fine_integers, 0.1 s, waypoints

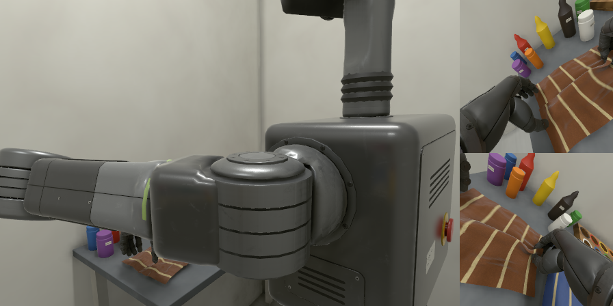R 578 -131 14, 1 6 -100, 99 10 2, 0, tips 17 49 120, 20 60 126, 4 57 124, -13 54 122, -28 56 109. L 547 69 52, 3 -5 -100, -99 -10 -3, 65, tips 15 -7 124, 21 -87 126, 4 -87 125, -13 -88 122, -27 -87 110. Base. Camera -144 422 448, 69 -70 -16, -71 -70 -3
57822,-13074,1445,-20840,-23052,-875,0,1700,4865,11997,2033,6017,12558,447,5678,12381,-1276,5372,12198,-2763,5612,10941,54745,6899,5209,23180,-20952,858,6456,1492,-710,12447,2132,-8656,12584,377,-8675,12526,-1269,-8769,12158,-2744,-8732,10976,0,0,0

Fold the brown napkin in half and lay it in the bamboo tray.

57757,-13236,1301,-20840,-23039,-778,0,1877,6711,10945,1975,4144,11820,482,5049,12081,-1277,5411,12200,-2759,5731,10940,54745,6900,4208,23049,-20945,864,6493,1500,-679,12445,2127,-8682,12583,382,-8673,12526,-1265,-8802,12156,-2764,-8921,10877,0,0,0
